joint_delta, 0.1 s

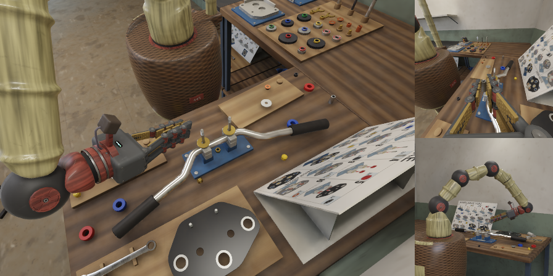R joints 35 40 23 76 33 103 23, 493 -146 1030, -32 87 -38, 94 34 -1, 13. Torso joints 249. Camera 807 -197 1422, -54 20 -82, 43 90 -7

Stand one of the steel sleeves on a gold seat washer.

R530481523551604503517487
